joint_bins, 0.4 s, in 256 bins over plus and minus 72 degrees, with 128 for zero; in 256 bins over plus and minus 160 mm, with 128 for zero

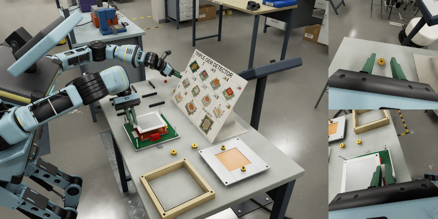R joints 137 -7 -115 83 -85 108 155, 497 -48 79, 20 -68 -71, -96 -28 1, 10. L joints 119 44 -101 67 -127 40 56, 782 408 63, 78 15 -60, 19 -98 0, 42. Torso joints 389. Base. Camera 554 -1004 749, 7 84 -54, 99 -12 -5

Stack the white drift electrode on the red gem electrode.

129 127 125 128 130 125 129 0 128 128 128 128 128 128 128 98 128 128 128 128
